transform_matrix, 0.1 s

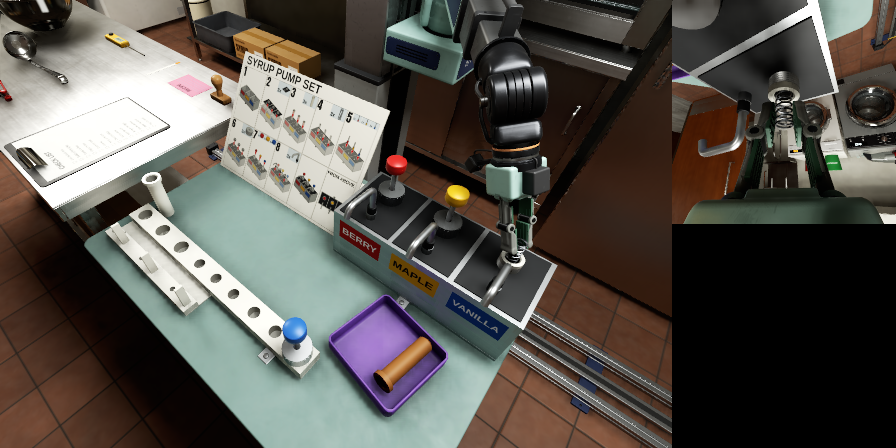R 491 -559 182, 45 -21 -87, 43 90 0, 19. Base. Camera 497 -1040 634, -42 52 -75, 76 65 2
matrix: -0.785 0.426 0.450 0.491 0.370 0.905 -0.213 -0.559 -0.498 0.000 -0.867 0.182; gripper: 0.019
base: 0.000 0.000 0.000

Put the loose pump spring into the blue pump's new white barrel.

matrix: -0.785 0.426 0.449 0.491 0.370 0.905 -0.212 -0.559 -0.497 -0.001 -0.868 0.175; gripper: 0.013
